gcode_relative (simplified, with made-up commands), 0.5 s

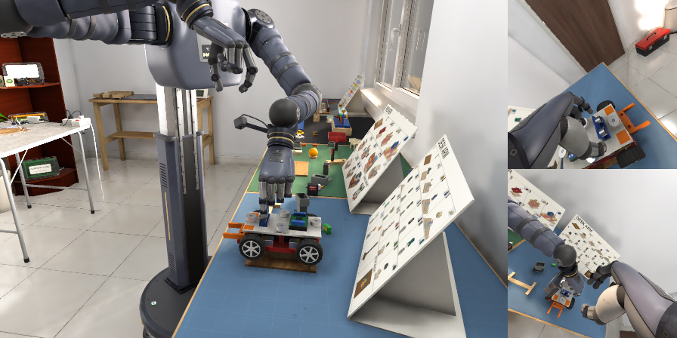R 429 -201 1142, 0 0 -100, 86 50 0, 37, tips 15 21 124, 24 73 125, 6 73 125, -10 40 66, -22 39 60. L 507 -171 876, -4 -3 -100, -59 81 0, 40, tips 15 -9 124, 15 -84 125, 6 -43 74, -10 -40 66, -21 -39 59. Base. Camera 996 -687 1216, -68 66 -33, 70 72 0

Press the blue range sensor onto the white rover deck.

T1 G91 G1 X0.0 Y0.0 Z0.0 A0.0 B0.0 C0.0 S37.4
T2 G91 G1 X0.1 Y0.2 Z5.8 A0.0 B0.0 C0.0 S39.5
